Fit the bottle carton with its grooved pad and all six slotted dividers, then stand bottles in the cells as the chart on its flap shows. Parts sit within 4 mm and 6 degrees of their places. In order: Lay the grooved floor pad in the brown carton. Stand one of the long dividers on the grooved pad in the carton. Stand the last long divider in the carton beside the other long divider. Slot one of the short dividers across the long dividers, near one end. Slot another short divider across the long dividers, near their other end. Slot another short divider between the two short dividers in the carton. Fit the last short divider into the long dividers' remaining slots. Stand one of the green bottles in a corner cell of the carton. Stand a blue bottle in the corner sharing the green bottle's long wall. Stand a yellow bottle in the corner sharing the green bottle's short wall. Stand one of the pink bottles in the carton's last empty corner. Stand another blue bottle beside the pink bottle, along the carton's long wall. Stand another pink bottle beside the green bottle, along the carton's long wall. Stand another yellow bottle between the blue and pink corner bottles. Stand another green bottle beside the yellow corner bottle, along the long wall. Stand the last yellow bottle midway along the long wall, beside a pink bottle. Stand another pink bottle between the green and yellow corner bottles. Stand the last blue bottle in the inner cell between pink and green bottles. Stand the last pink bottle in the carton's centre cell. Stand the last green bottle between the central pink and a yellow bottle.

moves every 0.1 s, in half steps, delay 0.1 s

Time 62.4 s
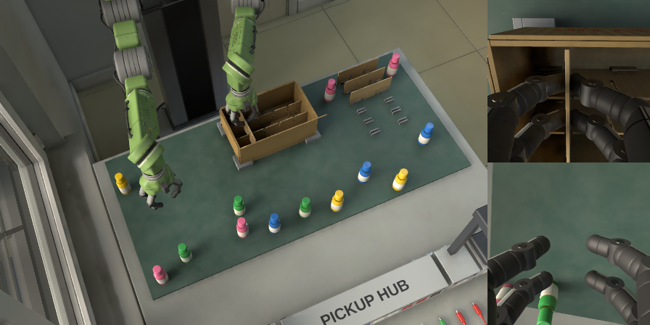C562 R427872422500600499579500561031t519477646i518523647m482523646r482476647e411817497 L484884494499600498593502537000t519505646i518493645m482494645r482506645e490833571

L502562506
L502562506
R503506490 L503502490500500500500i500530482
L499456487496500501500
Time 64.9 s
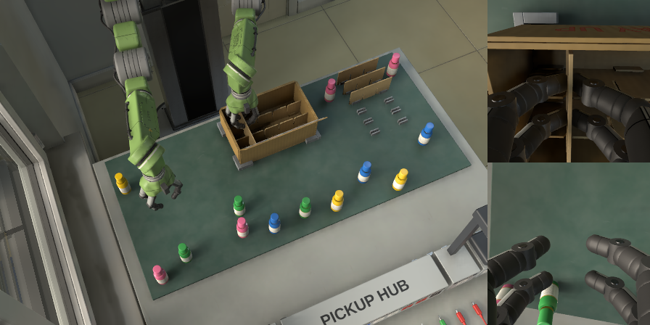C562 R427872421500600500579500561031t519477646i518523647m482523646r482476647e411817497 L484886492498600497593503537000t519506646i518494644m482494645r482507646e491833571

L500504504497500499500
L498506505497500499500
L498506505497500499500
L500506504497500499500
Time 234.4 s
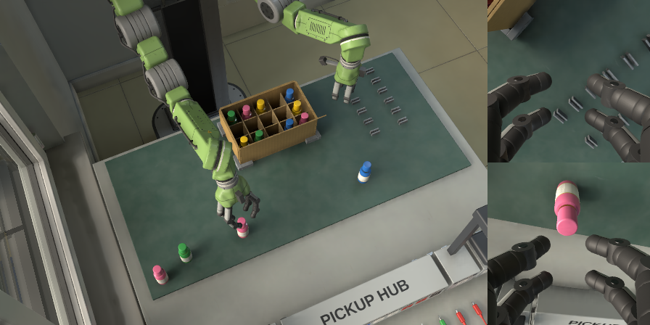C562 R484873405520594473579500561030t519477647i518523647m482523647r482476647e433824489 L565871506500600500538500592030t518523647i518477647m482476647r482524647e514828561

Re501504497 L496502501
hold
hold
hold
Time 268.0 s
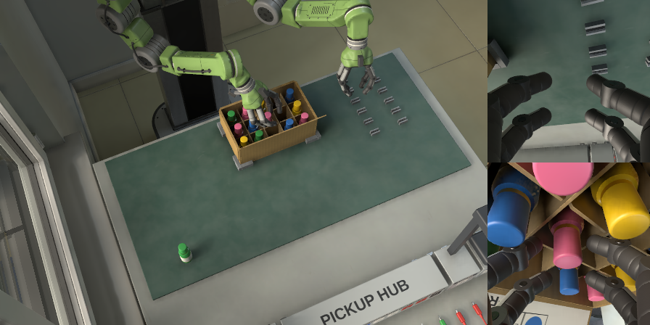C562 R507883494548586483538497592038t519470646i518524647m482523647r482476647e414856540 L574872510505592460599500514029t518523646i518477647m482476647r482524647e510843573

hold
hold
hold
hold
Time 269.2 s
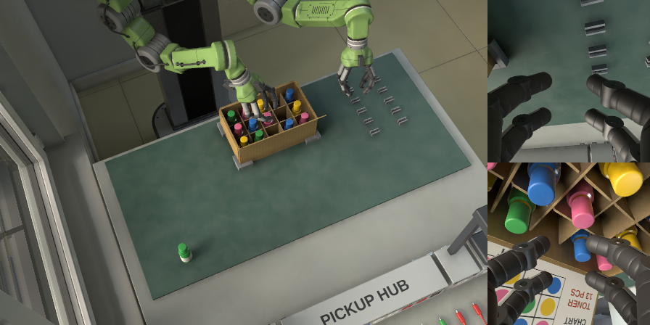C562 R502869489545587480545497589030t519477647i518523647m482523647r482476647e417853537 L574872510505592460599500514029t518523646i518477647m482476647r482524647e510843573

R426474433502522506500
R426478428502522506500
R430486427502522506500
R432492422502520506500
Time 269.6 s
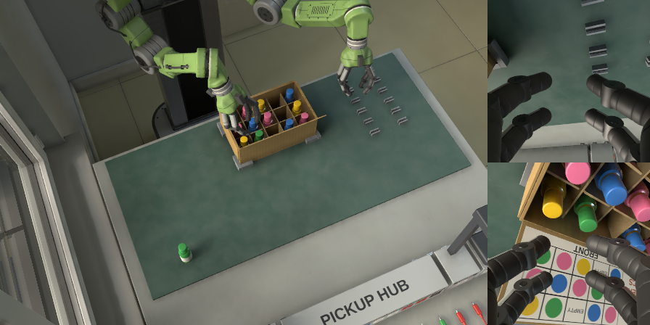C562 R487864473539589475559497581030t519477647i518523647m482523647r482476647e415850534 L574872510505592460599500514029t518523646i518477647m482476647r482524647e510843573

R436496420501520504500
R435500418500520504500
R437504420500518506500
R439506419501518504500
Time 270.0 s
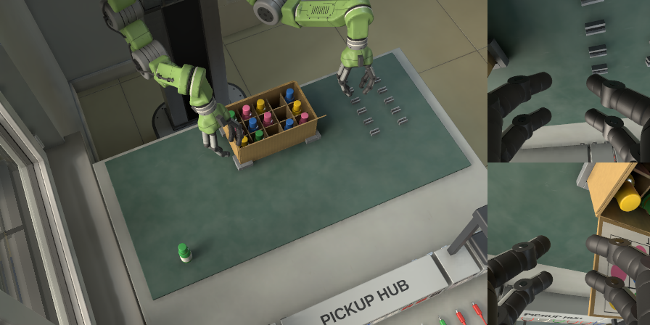C562 R473864455532590471570498571030t519477647i518523647m482523647r482476647e415848527 L574872510505592460599500514029t518523646i518477647m482476647r482524647e510843573

R442508415501518504500
R445508412501518504500
R449508411501518504500
R452512412501516504500
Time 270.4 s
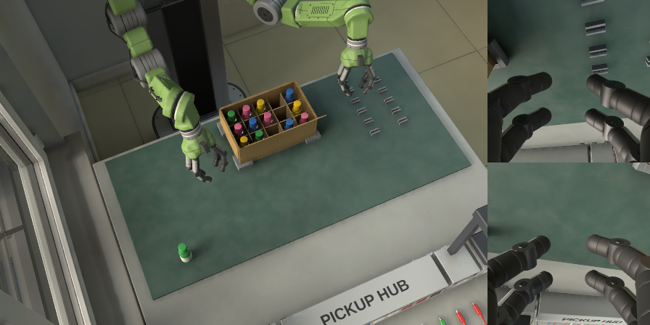C562 R461866435526592470579498562030t519477647i518523647m482523647r482476647e416846517 L574872510505592460599500514029t518523646i518477647m482476647r482524647e510843573

R453514411501516502500
R457514409501516502500
R460514406501516502500
R463516407501514502500
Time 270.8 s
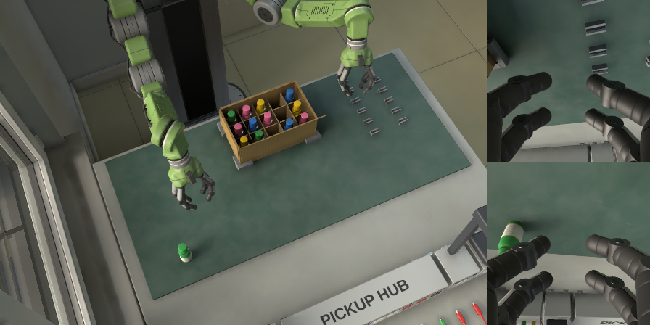C562 R452869415520593469586499552030t519477647i518523647m482523647r482476647e416841504 L574872510505592460599500514029t518523646i518477647m482476647r482524647e510843573

R463516409501514502500
R466516410499514503500
R471512423499512503500
R477510438499510503500
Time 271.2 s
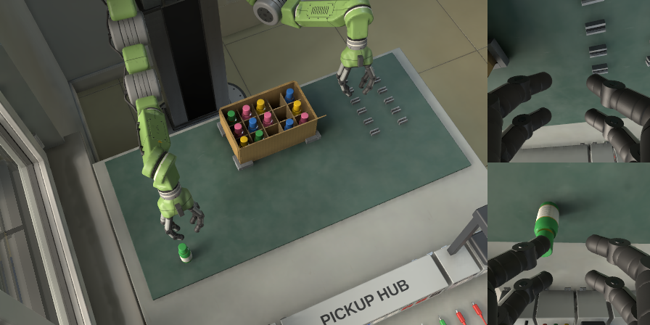C562 R444873394515594469590499543030t519477647i518523647m482523647r482476647e416832489 L574872510505592460599500514029t518523646i518477647m482476647r482524647e510843573

R484506459498508501500
R491502478
R497502493
hold
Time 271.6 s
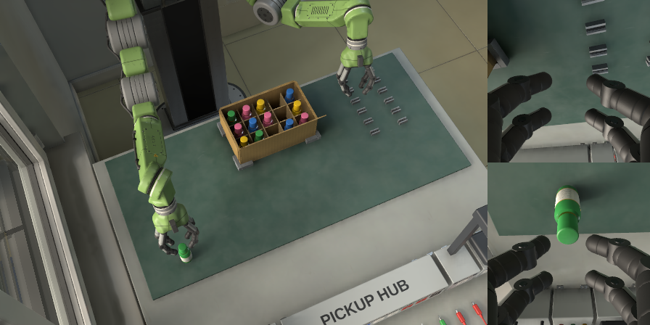C562 R441875386513594468592500539030t519477647i518523647m482523647r482476647e415825481 L574872510505592460599500514029t518523646i518477647m482476647r482524647e510843573

R501500504500500500500
R501498502
hold
R501500502
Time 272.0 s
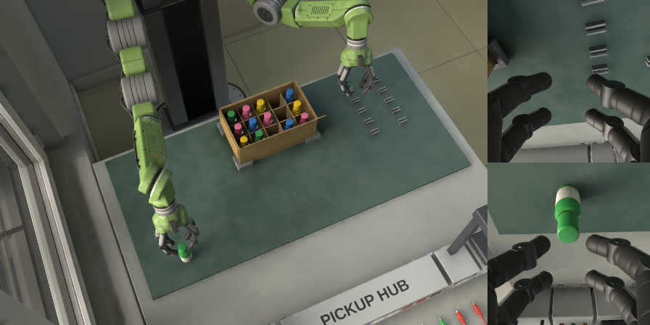C562 R441875386513594468592500539030t519477647i518523647m482523647r482476647e415825481 L574872510505592460599500514029t518523646i518477647m482476647r482524647e510843573

R502510499
R504524494
R504534490
R503540492
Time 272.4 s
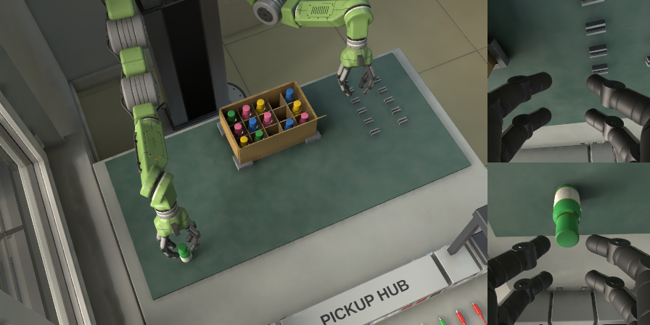C562 R442879385513594468592500539030t519477647i518523647m482523647r482476647e416824480 L574872510505592460599500514029t518523646i518477647m482476647r482524647e510843573

R502532495
R501520497
R500508500
hold
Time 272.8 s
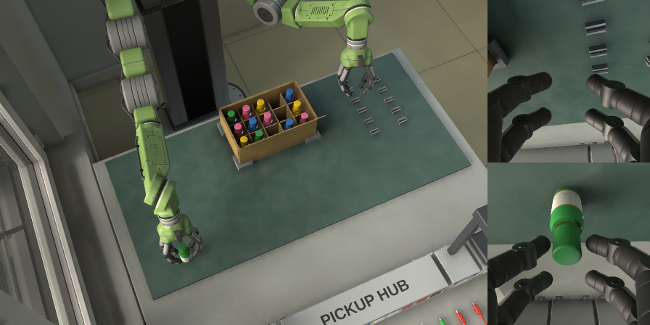C562 R442886383513594469592500539030t519477647i518523647m482523647r482476647e416823478 L574872510505592460599500514029t518523646i518477647m482476647r482524647e510843573

hold
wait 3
R501498504
hold
hold
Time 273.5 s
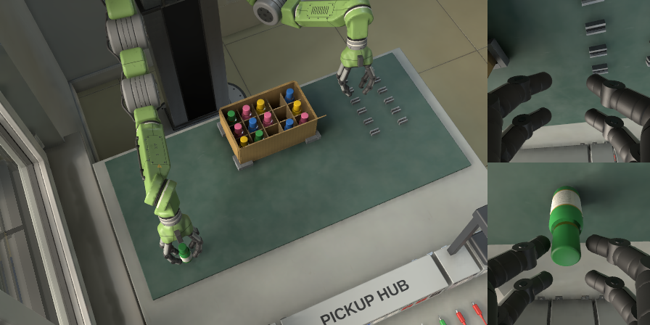C562 R443885383513594468592500539030t519477647i518523647m482523647r482476647e416823478 L574872510505592460599500514029t518523646i518477647m482476647r482524647e510843573

hold
Rt500505500i500492500
hold
Ri500493500
Rt500502500i500496500
Rt499504499i500494499
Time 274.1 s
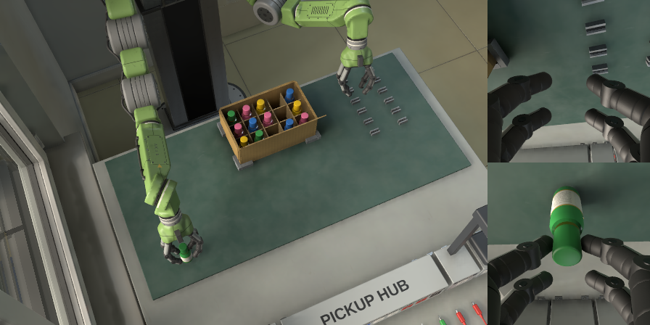C562 R443885383513594468592500539021t519480647i518518647m482523647r482476647e416823478 L574872510505592460599500514029t518523646i518477647m482476647r482524647e510843573

Rt499506498i500491497
Rt499507497i500490496
Rt500509497i500489496
Rt500510496i500488495
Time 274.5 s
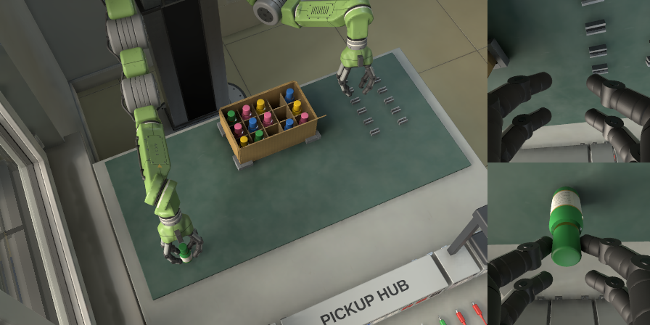C562 R443885383513594468592500539019t518481647i518516647m482523647r482476647e416823478 L574872510505592460599500514029t518523646i518477647m482476647r482524647e510843573

Rt501510496
hold
hold
R499486503
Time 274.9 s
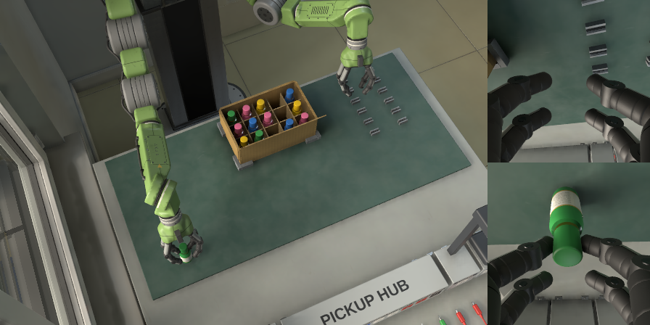C562 R443885383513594468592500539019t518482646i518517647m482523647r482476647e416823478 L574872510505592460599500514029t518523646i518477647m482476647r482524647e510843573

R499470503500498500500
R499446503500494500500
R498428505500488500500
R502424516500482500500
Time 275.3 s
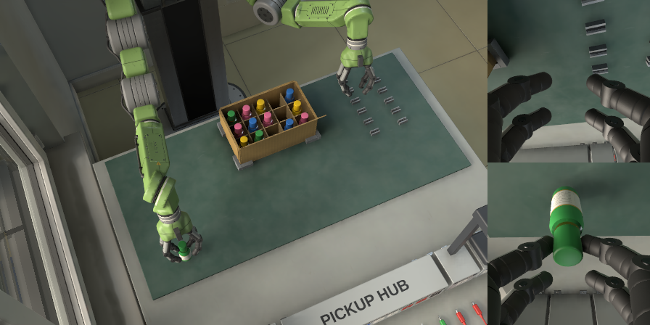C562 R443879383514594468591500541019t519482646i518517647m482523647r482476647e416822478 L574872510505592460599500514029t518523646i518477647m482476647r482524647e510843573

R508430531500478500500
R518442560500476500500
R525454585500476500500
R531466599500476500500
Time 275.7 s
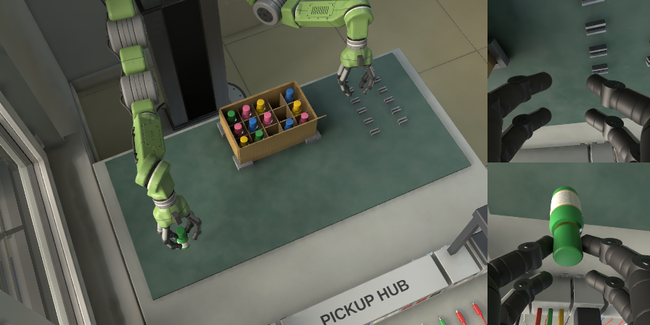C562 R445864390519594470584501554019t519482646i518517647m482523647r482476647e416824482 L574872510505592460599500514029t518523646i518477647m482476647r482524647e510843573

R536474604502476499500
R534480605502478499500
R533484603502478499500
R535486602502478499500
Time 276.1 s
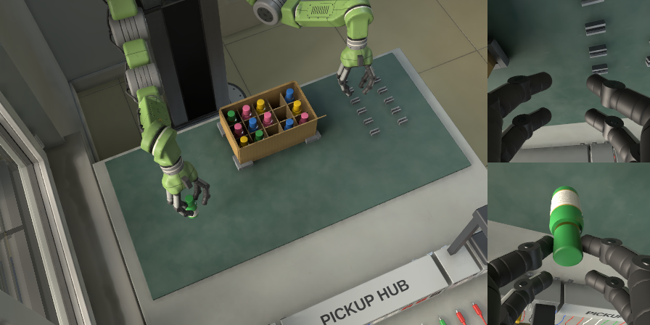C562 R452858412524593473574501568019t519482646i518517647m482523647r482476647e416833496 L574872510505592460599500514029t518523646i518477647m482476647r482524647e510843573

R537486604502476499500
R541486602502476499500
R543486601502474499500
R546486598502472499500
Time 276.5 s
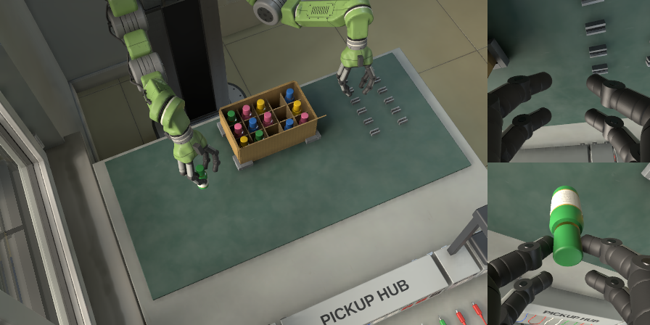C562 R460855434529593477561501579019t519482646i518517647m482523647r482476647e416838509 L574872510505592460599500514029t518523646i518477647m482476647r482524647e510843573

R551486596502470499500
R558488591502468499500
R565490586502466499500
R570492582501468497500
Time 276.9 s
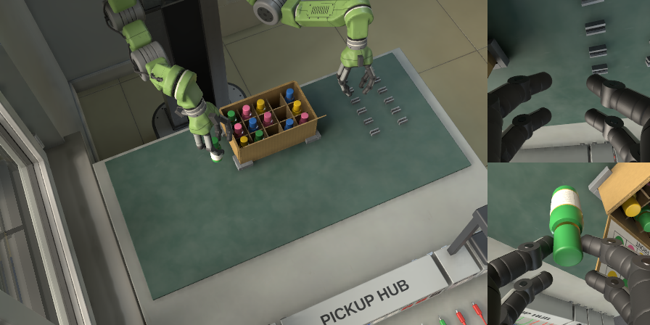C562 R471852455533593484542501591019t519482646i518517647m482523647r482476647e417839519 L574872510505592460599500514029t518523646i518477647m482476647r482524647e510843573

R575494580501470497500
R578498576502472499500
R579498574500472500500
R579500572499474498500
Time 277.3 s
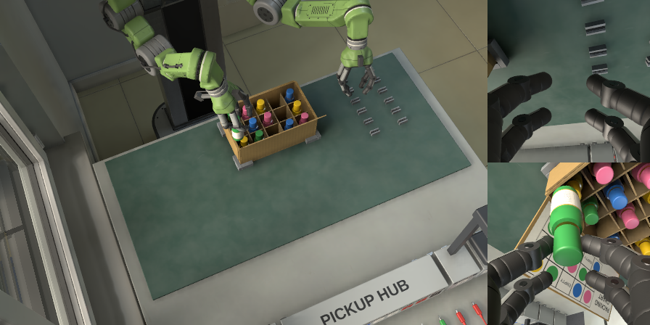C562 R487851473537593492521500598019t519482646i518517647m482523647r482476647e422838524 L574872510505592460599500514029t518523646i518477647m482476647r482524647e510843573

R580502569501476497500
R581502569501476497500
R579500567501476497500
R569500559501478497500
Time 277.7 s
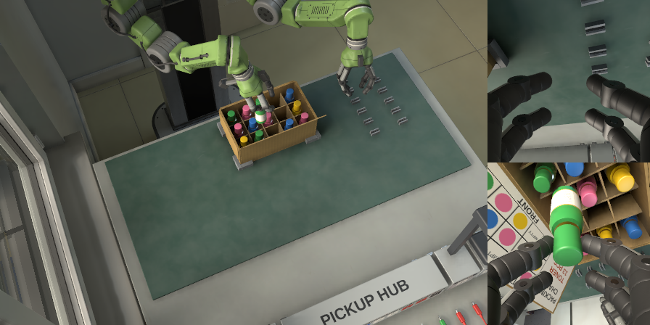C562 R505851489538593499502500600019t519482646i518517647m482523647r482476647e430838526 L574872510505592460599500514029t518523646i518477647m482476647r482524647e510843573

R555502547501482497500
R537500533501488497500
R521500520501494497500
R506498510499498498500
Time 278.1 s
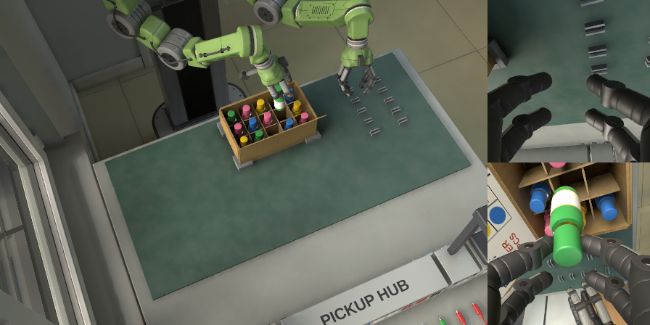C562 R518852500538592505488500599019t519482646i518517647m482523647r482476647e437837527 L574872510505592460599500514029t518523646i518477647m482476647r482524647e510843573

R500498504
hold
hold
hold
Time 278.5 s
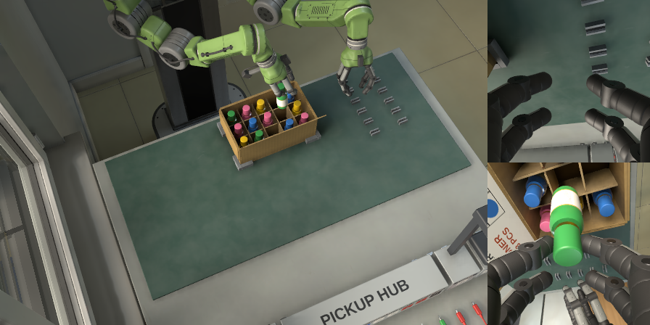C562 R519852501539592505487500599019t519482646i518517647m482523647r482476647e438837528 L574872510505592460599500514029t518523646i518477647m482476647r482524647e510843573

hold
R496498500
hold
hold
hold
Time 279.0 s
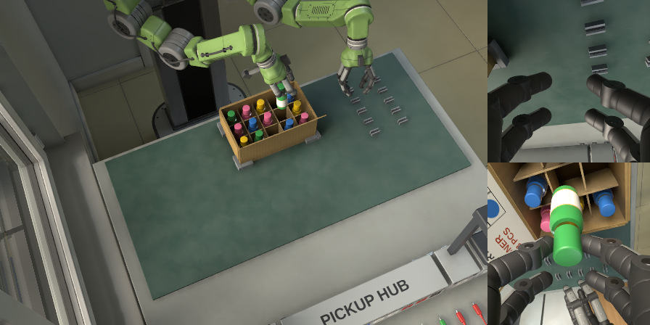C562 R519852500539592505487500599019t519482646i518517647m482523647r482476647e438837528 L574872510505592460599500514029t518523646i518477647m482476647r482524647e510843573

R497516499502498499500
R497538499504498499500
R497554499
R497566499
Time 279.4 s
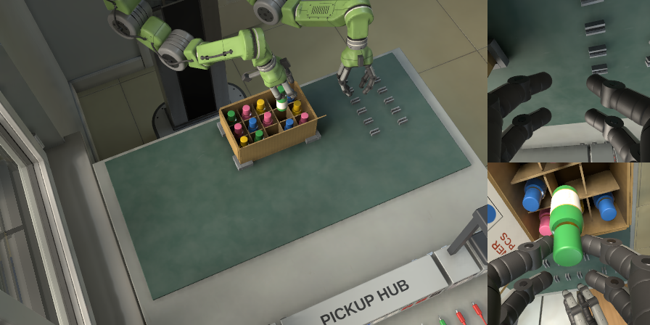C562 R519856500539592507486499599019t519482646i518517647m482523647r482476647e437839527 L574872510505592460599500514029t518523646i518477647m482476647r482524647e510843573

R496570501
R496570501
R496568501
R496564501
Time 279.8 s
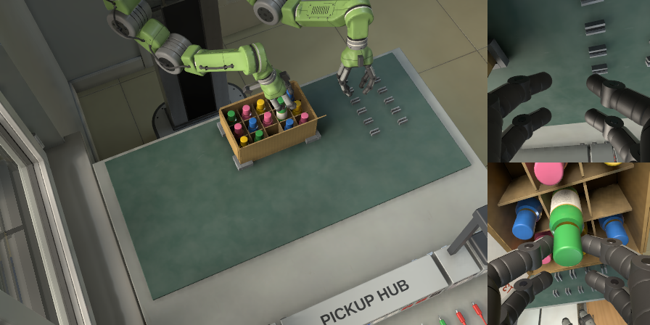C562 R519872500539592507486498599019t519482646i518517647m482523647r482476647e433846530 L574872510505592460599500514029t518523646i518477647m482476647r482524647e510843573

R496548501
R496528501
R498512501
hold
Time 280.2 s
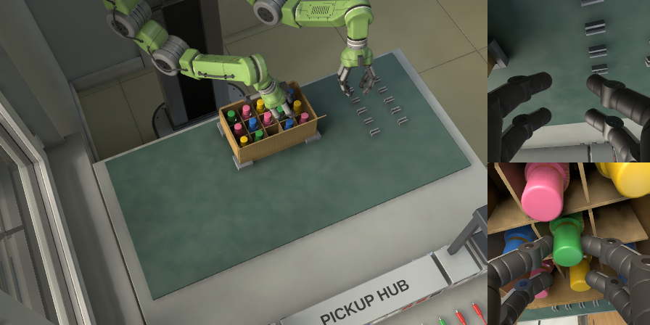C562 R519883500539592507487498599019t519482646i518517647m482523647r482476647e430849531 L574872510505592460599500514029t518523646i518477647m482476647r482524647e510843573

hold
hold
Rt500494500i500508500
Rt500491500
Rt500489500i500507499
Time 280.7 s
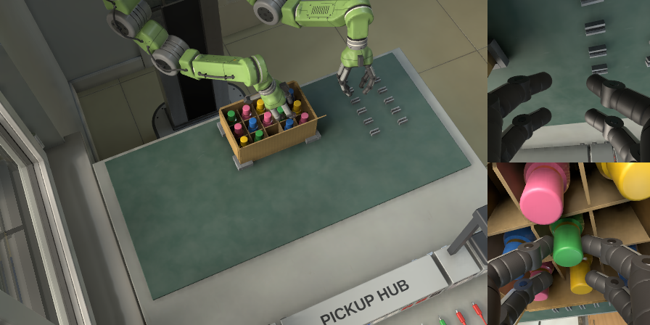C562 R519883500539592507487499599020t519481646i518518647m482523647r482476647e430849531 L574872510505592460599500514029t518523646i518477647m482476647r482524647e510843573

Rt500497500i500504500
Rt500503500i500501500
Ri500499500
hold
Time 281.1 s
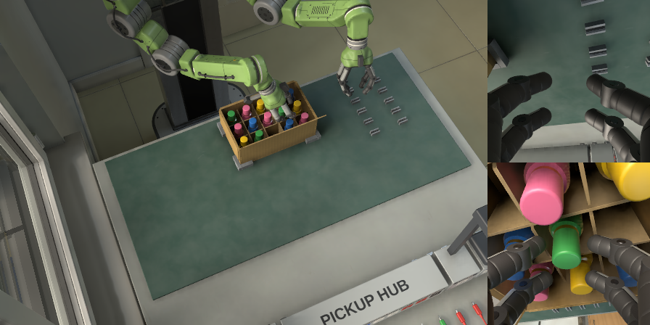C562 R519883500539592507487498599034t519474646i518524647m482523647r482476647e430849531 L574872510505592460599500514029t518523646i518477647m482476647r482524647e510843573

hold
hold
R496482501
R496464501
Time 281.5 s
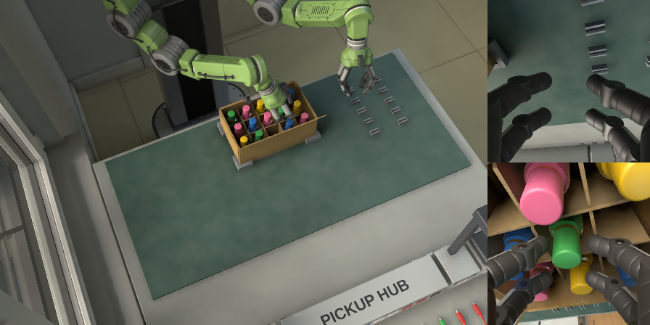C562 R519883500539592507487498599031t519477646i518523647m482523647r482476647e430849531 L574872510505592460599500514029t518523646i518477647m482476647r482524647e510843573

R496454501
R493452499
R475462491
R451474481
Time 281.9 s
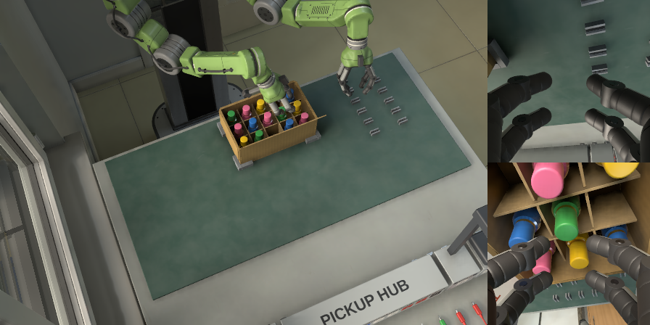C562 R518873500540592507487499599031t519477646i518523647m482523647r482476647e432847530 L574872510505592460599500514029t518523646i518477647m482476647r482524647e510843573

R427484469
R411490460
R402496455
R402498455498500501500
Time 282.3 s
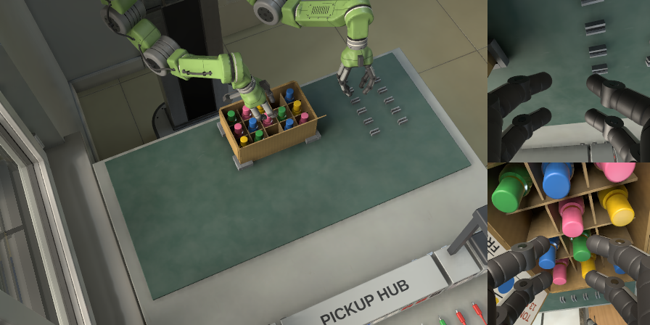C562 R502870492540591507487499599031t519477646i518523646m482523647r482476647e424848530 L574872510505592460599500514029t518523646i518477647m482476647r482524647e510843573

R403498453
R403500451
R404502448
R406504447
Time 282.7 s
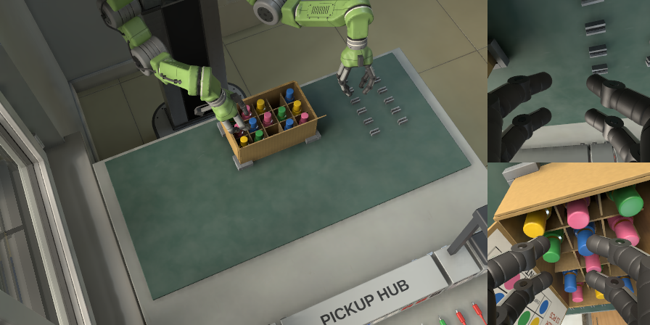C562 R481870481540591506487499599031t519477646i518523646m482523647r482476647e414848531 L574872510505592460599500514029t518523646i518477647m482476647r482524647e510843573

R407504445
R409504444
R410506443
R413506444
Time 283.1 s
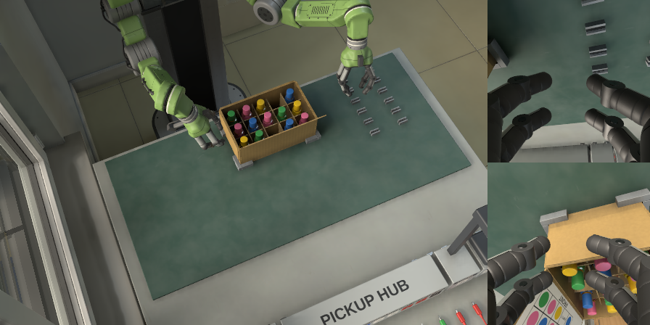C562 R462871468540591506487499599031t519477646i518523646m482523647r482476647e409846529 L574872510505592460599500514029t518523646i518477647m482476647r482524647e510843573

R424504451498502501500
R439504462
R456502472
R472500485
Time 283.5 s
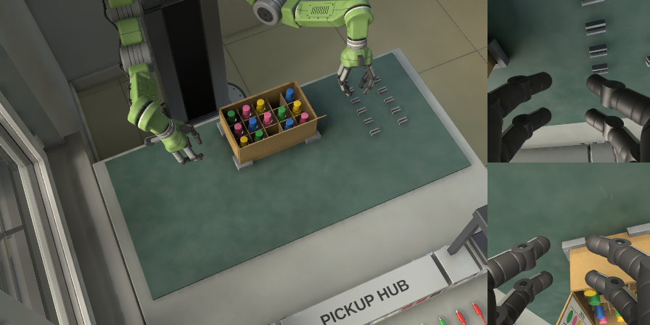C562 R447872458540591506487500599031t519477646i518523646m482523647r482476647e406844524 L574872510505592460599500514029t518523646i518477647m482476647r482524647e510843573

R487500494
hold
hold
hold
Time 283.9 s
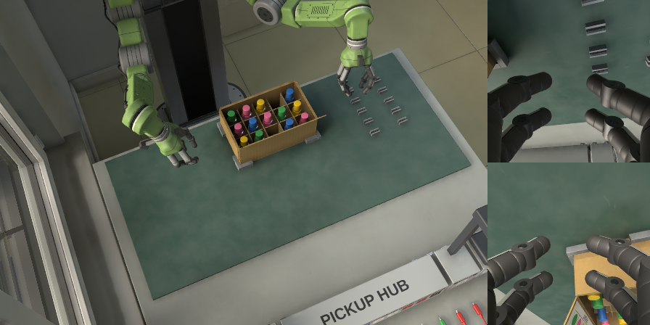C562 R444872456540592505487500599031t519477646i518523646m482523647r482476647e405843523 L574872510505592460599500514029t518523646i518477647m482476647r482524647e510843573

hold
hold
R501500502
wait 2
R499498503
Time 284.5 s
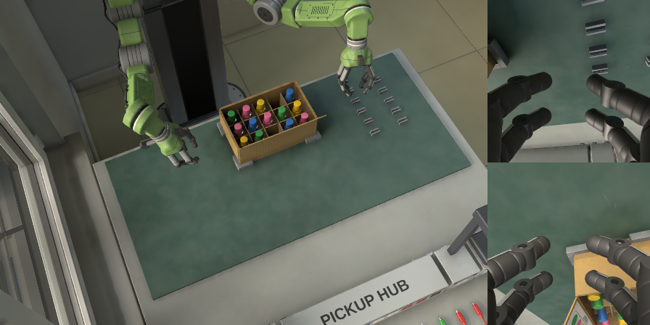C562 R445872456540592505487500599031t519477646i518523646m482523647r482476647e405843523 L574872510505592460599500514029t518523646i518477647m482476647r482524647e510843573

hold
hold
hold
hold
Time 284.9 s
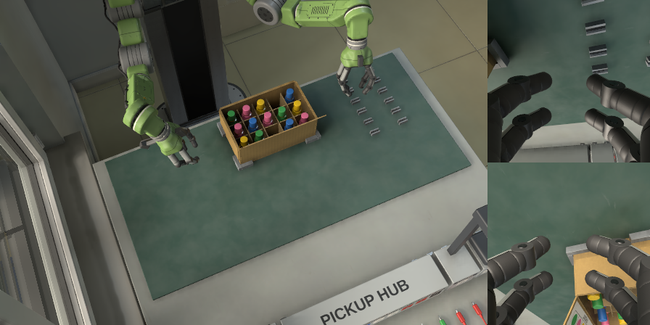C562 R445872456540592505488500599031t519477646i518523646m482523647r482476647e405843523 L574872510505592460599500514029t518523646i518477647m482476647r482524647e510843573

hold
hold
hold
hold
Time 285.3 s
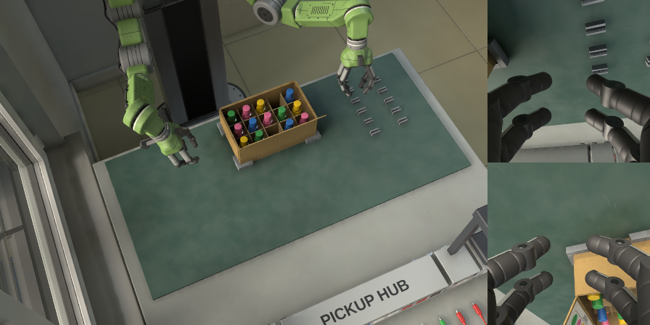C562 R445872456540592505488500599031t519477646i518523646m482523647r482476647e405843523 L574872510505592460599500514029t518523646i518477647m482476647r482524647e510843573

done
